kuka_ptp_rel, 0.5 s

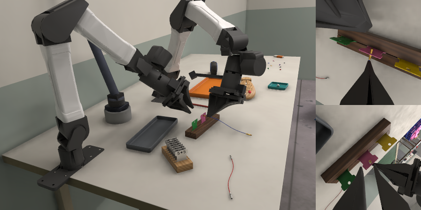R joints 66 -1 134 3 126 76, 277 31 66, 76 28 -59, 15 81 57, 18. L joints 29 28 90 55 64 22, 343 42 52, -12 -43 -90, 12 89 -44, 0. Camera 589 -733 409, -46 81 -37, 88 47 -7

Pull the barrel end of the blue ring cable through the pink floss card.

R: PTP_REL {A1 -1.53, A2 3.62, A3 -1.54, A4 -2.91, A5 -1.31, A6 -0.79}
L: PTP_REL {A1 0.51, A2 -2.21, A3 2.96, A4 -0.97, A5 0.11, A6 0.34}
